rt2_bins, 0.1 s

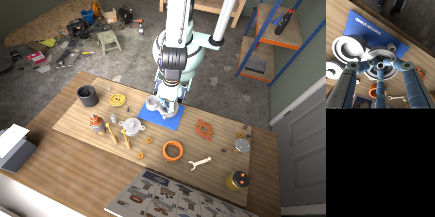R 388 104 879, 0 0 -100, -1 100 0, 15, tips 0 -15 145, 14 8 145, -14 8 145. Base. Camera 782 206 1438, -54 -17 -82, -36 93 4

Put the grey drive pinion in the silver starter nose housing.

0 128 128 129 128 128 128 250 128 125 129 131 130 130 125 130 130 128 128 128
